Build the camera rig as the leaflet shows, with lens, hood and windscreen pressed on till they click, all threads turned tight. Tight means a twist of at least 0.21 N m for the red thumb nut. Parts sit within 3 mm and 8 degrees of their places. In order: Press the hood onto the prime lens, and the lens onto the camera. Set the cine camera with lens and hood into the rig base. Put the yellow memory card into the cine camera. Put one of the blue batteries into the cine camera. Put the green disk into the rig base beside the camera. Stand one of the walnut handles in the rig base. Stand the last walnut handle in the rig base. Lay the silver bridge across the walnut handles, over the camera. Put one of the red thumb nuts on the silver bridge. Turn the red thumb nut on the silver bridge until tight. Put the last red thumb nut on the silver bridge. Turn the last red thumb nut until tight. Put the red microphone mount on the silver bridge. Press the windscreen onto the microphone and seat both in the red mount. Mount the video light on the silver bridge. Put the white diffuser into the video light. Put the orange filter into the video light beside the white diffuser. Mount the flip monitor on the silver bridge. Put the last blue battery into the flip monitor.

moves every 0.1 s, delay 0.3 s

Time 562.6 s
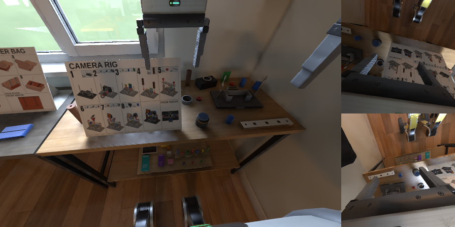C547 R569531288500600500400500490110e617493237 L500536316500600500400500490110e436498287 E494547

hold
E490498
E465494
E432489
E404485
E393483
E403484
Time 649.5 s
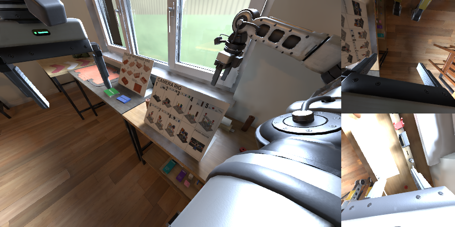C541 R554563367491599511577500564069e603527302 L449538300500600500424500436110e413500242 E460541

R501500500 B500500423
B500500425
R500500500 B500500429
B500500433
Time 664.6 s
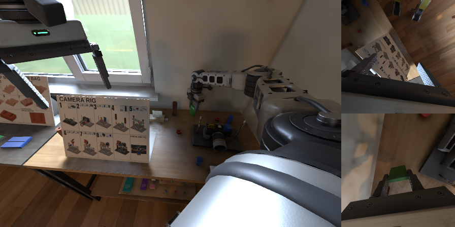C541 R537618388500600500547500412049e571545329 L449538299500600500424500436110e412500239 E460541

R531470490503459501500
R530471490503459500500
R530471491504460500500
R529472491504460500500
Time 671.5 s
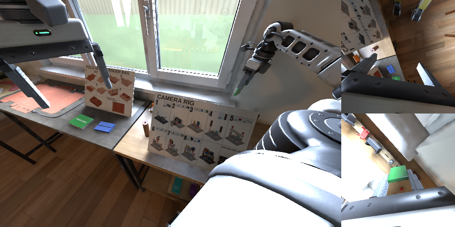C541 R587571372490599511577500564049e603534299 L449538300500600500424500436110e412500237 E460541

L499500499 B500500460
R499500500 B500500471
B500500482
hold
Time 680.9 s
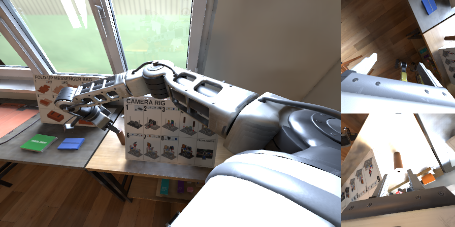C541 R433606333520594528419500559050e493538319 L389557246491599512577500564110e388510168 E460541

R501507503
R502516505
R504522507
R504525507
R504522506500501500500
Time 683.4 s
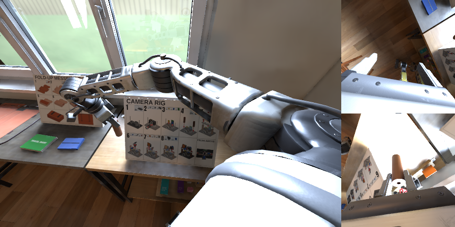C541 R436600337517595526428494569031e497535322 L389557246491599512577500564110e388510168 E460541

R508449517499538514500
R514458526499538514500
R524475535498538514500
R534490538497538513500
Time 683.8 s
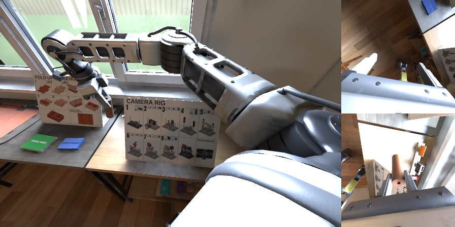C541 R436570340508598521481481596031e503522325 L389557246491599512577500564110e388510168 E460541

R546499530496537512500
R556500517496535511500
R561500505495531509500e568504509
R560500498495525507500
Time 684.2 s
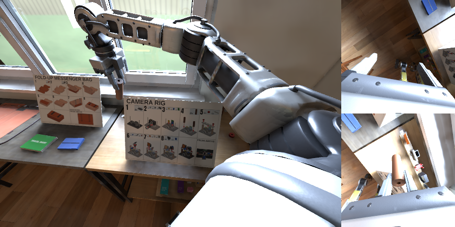C541 R449561355498599515541487590031e517519330 L389557246491599512577500564110e388510168 E460541

R549501496497514503500
R535500497
R519500498
R506500499500500500500
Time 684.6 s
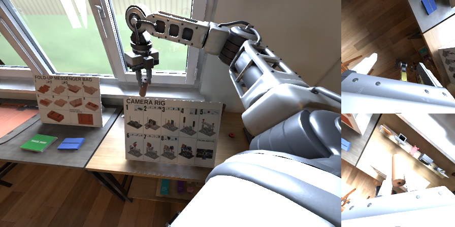C541 R475561357490599512576500565031e546521334 L389557246491599512577500564110e388510168 E460541

hold
hold
hold
B500500493
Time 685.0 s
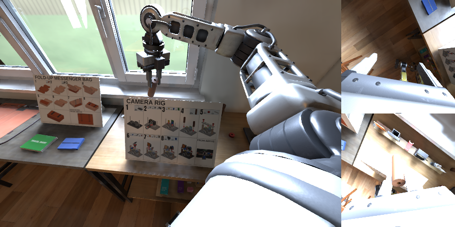C541 R482561356490599511577500564031e555523333 L389557246491599512577500564110e388510168 E460541

B500500480
R501500501 L500500501 B500500465
B500500452
L501500501 B500500442
R501500500 L501500501 B500500435
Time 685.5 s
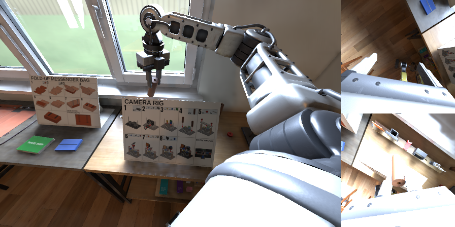C541 R482561356490599511577500564031e557523333 L389557246491599512577500564110e388510170 E460541

B500500430
B500500429
B500500430
B500500435
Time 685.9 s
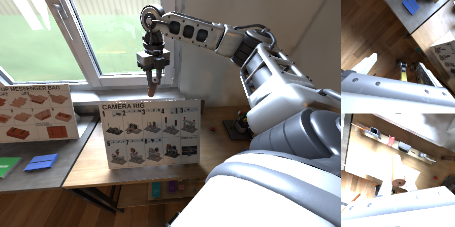C541 R482561356490599511577500564031e556523333 L389557247491599512577500564110e388510169 E460541

B500500442
B500500453
B500500465
L499500499 B500500478
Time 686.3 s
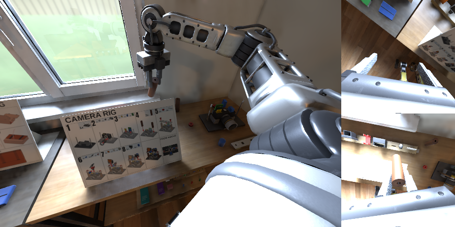C541 R482561356490599511577500564031e559523332 L389557247491599511577500564110e387510172 E460541

R499499500
R498499500 L499500499
hold
L500500499
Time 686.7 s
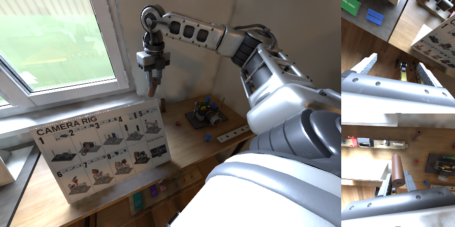C541 R482561356490599511577500564031e556523333 L389557247491599511577500564110e388510169 E460541

hold
hold
R502500501
R510503504499503501500
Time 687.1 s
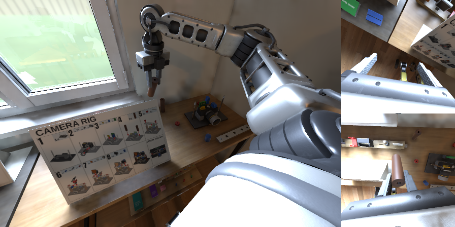C541 R482561356490599511577500564031e555523333 L389557246491599512577500564110e388510168 E460541

R520507508497508501500
R530510511493518503500
R536512513489528504500
R536512513486533504500
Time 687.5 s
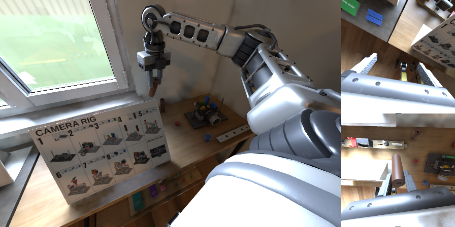C541 R484561357490599511578501563031e557523333 L389557246491599512577500564110e388510168 E460541

R533510512486533503500
R531510511486533501500
R530510511486533500500
R531510511485533499500
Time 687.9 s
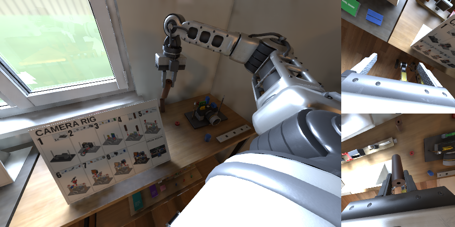C541 R498566362487599500595513528031e568528330 L389557246491599512577500564110e388510168 E460541

R533510511485532498500
R536511513485531496500
R538512514485529495500
R533510513490519497500
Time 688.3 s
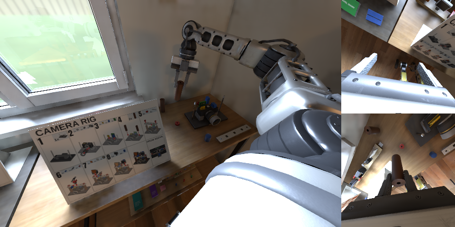C541 R512571367482597486596514475031e574531328 L389557246491599512577500564110e388510168 E460541

R525508510496508499500
R513504505
R504501502500500499500
hold
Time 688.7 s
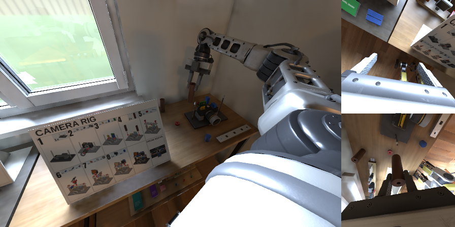C541 R526575372479594474579501439031e576532326 L389557246491599512577500564110e388510168 E460541

hold
hold
hold
hold
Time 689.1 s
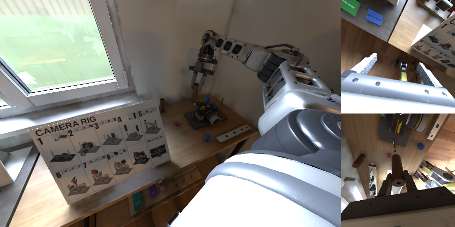C541 R531577375479594473577499436031e577533326 L389557246491599512577500564110e388510168 E460541

R504501504500502501500
R508502508500504501500
R508504508501504500500
R506505506501503500500
R504506503
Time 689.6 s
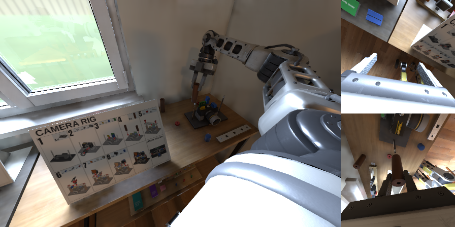C541 R532577376478594474576500435031e577533326 L389557246491599512577500564110e388510168 E460541

R501506501
R500507501
R500507500
R500508500
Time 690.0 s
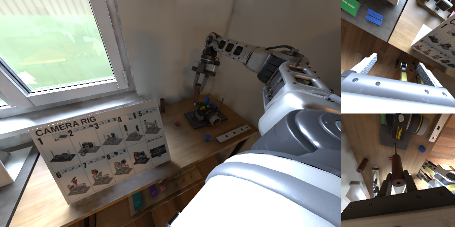C541 R534579378477594475573500432031e577533326 L389557246491599512577500564110e388510168 E460541

R500508500
R500508500e499499500
R500508500e500498500
R499504500
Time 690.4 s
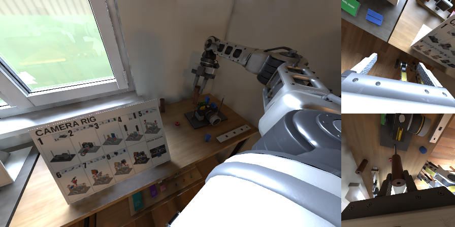C541 R534582378477594475573500432031e577534326 L389557246491599512577500564110e388510168 E460541

hold
R500500500
hold
hold
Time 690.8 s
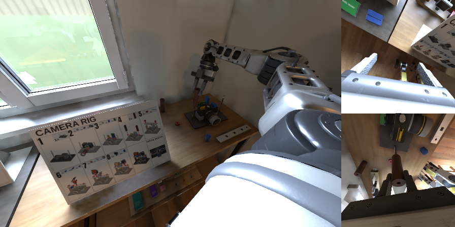C541 R534585378477594475573500432031e577534326 L389557246491599512577500564110e388510168 E460541

R500510500
R500522500
R500529500
R500530500
R500530500
R500531500
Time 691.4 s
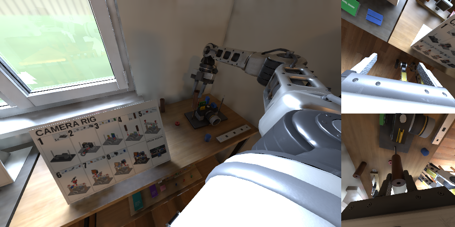C541 R534590378477594475573500432031e577535326 L389557246491599512577500564110e388510168 E460541

R500531500
R500529500
R500524500
R500517500
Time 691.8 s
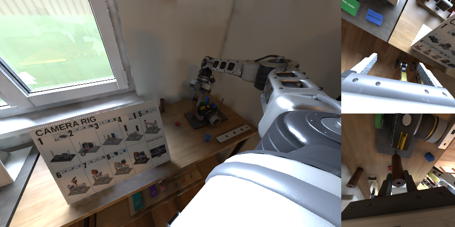C541 R534602378477594475573500432031e576539327 L389557246491599512577500564110e388510168 E460541

R499508500
hold
R500501500
hold
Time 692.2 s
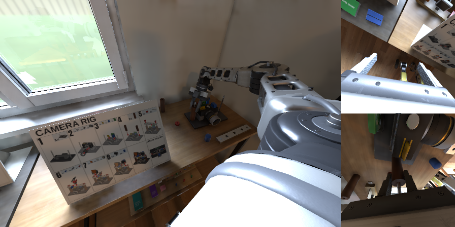C541 R534615378477594475573500432031e573542328 L389557246491599512577500564110e388510168 E460541

hold
R500501500500500500513
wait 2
R500500500
hold
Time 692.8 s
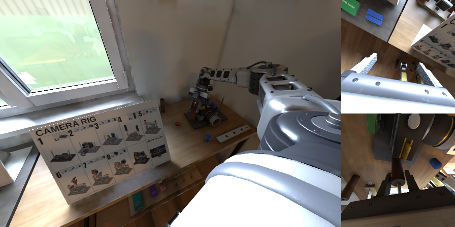C541 R534615378477594475573500432044e573542328 L389557246491599512577500564110e388510168 E460541

hold
R502494502
R504485504
R505475507
R506468510501499500500
R499466519505493501500
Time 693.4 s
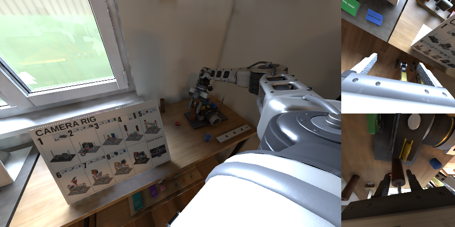C541 R534614378477594475573500432044e573542328 L389557246491599512577500564110e388510168 E460541

R487468532512485502500
R474476540518477502503
R465488541521472501500
R458497535523470500500
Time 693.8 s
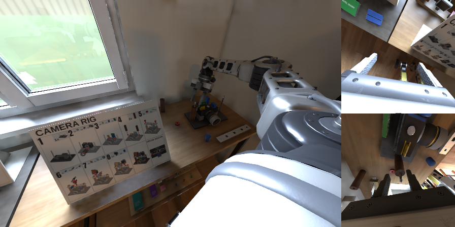C541 R536601384477595477576503435044e572539329 L389557246491599512577500564110e388510169 E460541

R453501524523470498500e481496505
R450501511523470496503e492495502
R447501498522469494500e498496500
R447507492521471492500e494498501
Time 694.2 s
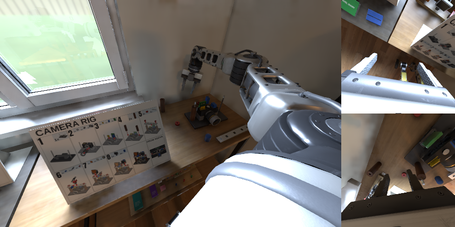C541 R522595400480598498595519473047e558537334 L389557246491599512577500564110e388510168 E460541

R449516492518475492500
R460523495513482494500
R476526501506491497500
R490520503502498499500
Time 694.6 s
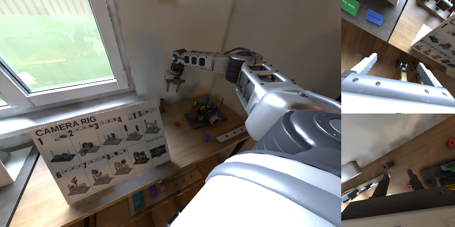C541 R499596401485596522597510524050e554535335 L389557246491599512577500564110e388510168 E460541

R498509502
R500502501
hold
hold
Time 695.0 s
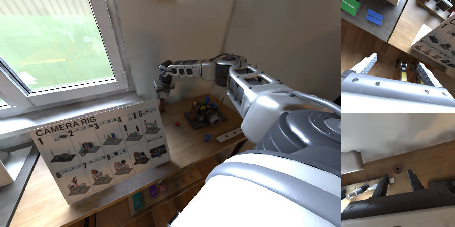C541 R487605401486594531591500541050e546539336 L389557246491599512577500564110e388511168 E460541

hold
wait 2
R499507502
R498515504499499500500
R497522506
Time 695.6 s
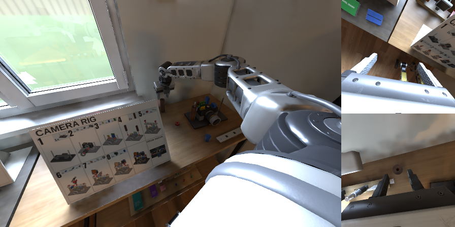C541 R487606401486594532592500540050e546539336 L389557246491599512577500564110e388511168 E460541

R496523507
R497520506
R498514505
R499507503
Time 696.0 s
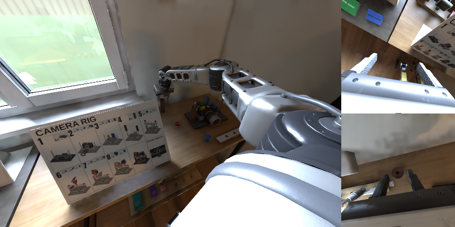C541 R486614403486594530591501541050e542543336 L389557246491599512577500564110e388511168 E460541

hold
R500500500
R500500500500500500477
R500500500
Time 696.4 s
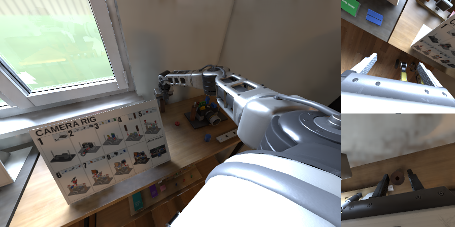C541 R485619405486594531591500541050e538547335 L389557246491599512577500564110e388511168 E460541

hold
hold
hold
R500500500500500500495
hold
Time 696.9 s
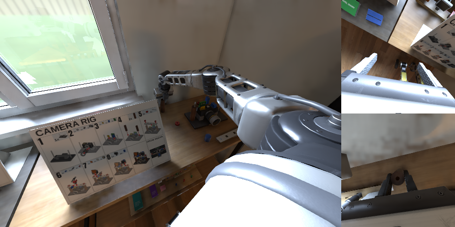C541 R485619405486594531591500541031e537547335 L389557246491599512577500564110e388511168 E460541

hold
R502489500
R508479499500501500500
R528475497498507500500
R547477495496515500500
R557478494495523501500
R558479493494530500500
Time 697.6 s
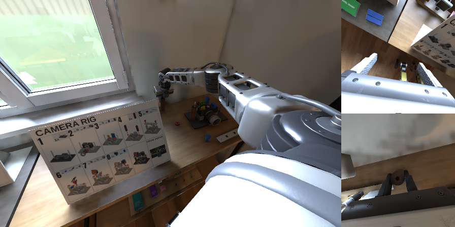C541 R486614405486594531591500540031e541544336 L389557246491599512577500564110e388511168 E460541

R558479492494535499500
R557479492495537499500
R557479493497538498500
R556479493498538497500
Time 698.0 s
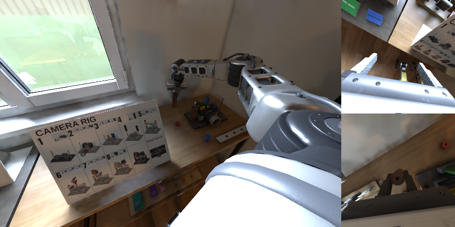C541 R509604402495596528600503508031e558538334 L389557246491599512577500564110e388511168 E460541

R555479493499538497500
R556478493501538497500
R557477494502537496500
R557477493503534495500
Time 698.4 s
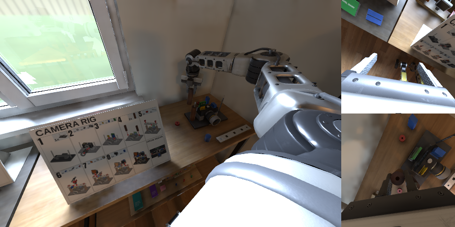C541 R534595399511597521588500453031e571534330 L389557246491599512577500564110e388511168 E460541

R557478493503528495500
R555479493503522496500
R544483495502513498500
R530488497
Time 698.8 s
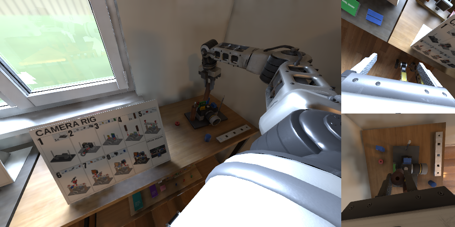C541 R556586396524596514555498416031e579533325 L389557246491599512577500564110e388511168 E460541

R516493499
hold
hold
hold
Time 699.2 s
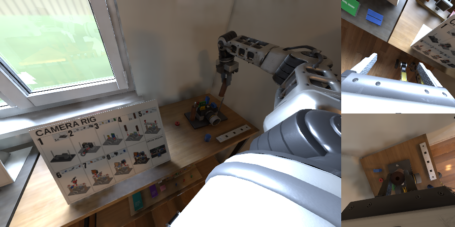C541 R579577393532594510530500405031e586533320 L389557246491599512577500564110e388511168 E460541

hold
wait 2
R504501504500499500500
R509502508501497499500
R510503508501497499500
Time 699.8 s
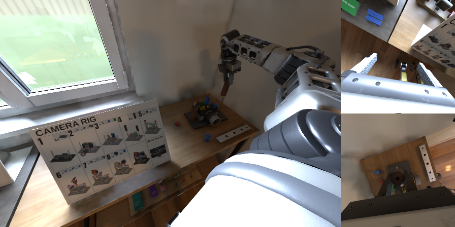C541 R580577393532594510530500405031e586533320 L389557246491599512577500564110e388511168 E460541

R508504506500498499500
R504505504
R501506502
R500507500
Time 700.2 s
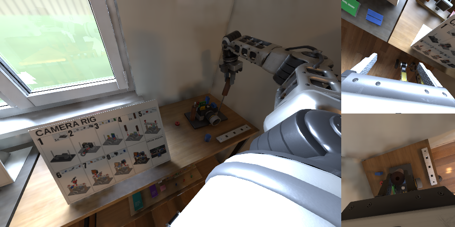C541 R583578396532594511533500406031e585533321 L389557246491599512577500564110e388511168 E460541

R500508499
R500508500
R500508500
R499509500
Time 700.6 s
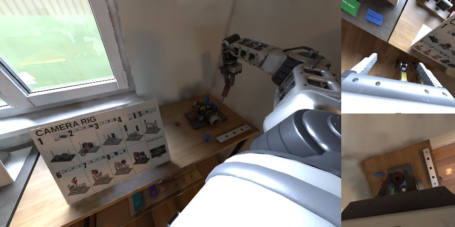C541 R584581397533594511534500406031e585533321 L389557246491599512577500564110e388511168 E460541

R500508500
R500504500
hold
hold
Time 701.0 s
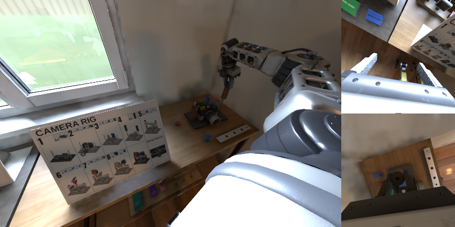C541 R584585397533594511534499406031e585534321 L389557246491599512577500564110e388511168 E460541

hold
R500500500
R500506500
R500516500
R500525500
R500529500
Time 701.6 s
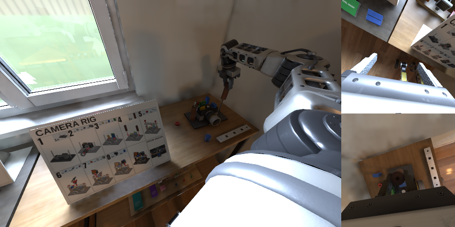C541 R584585397533594511534500406031e585534321 L389557246491599512577500564110e388511168 E460541

R500530500
R500531500
R500531500
R500530500
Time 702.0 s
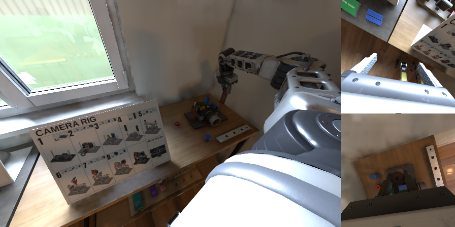C541 R584595397533594511534499406031e585536321 L389557246491599512577500564110e388511168 E460541

R500526500
R500520500500500501500
R499513500
R500505500
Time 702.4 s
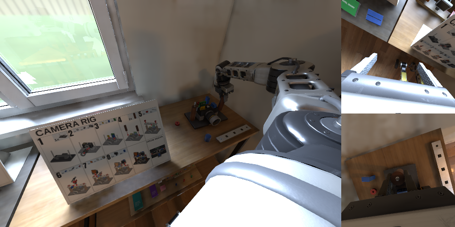C541 R584609397533594511534499406031e582539323 L389557246491599512577500564110e388511168 E460541

hold
hold
R500502500500500500513
hold
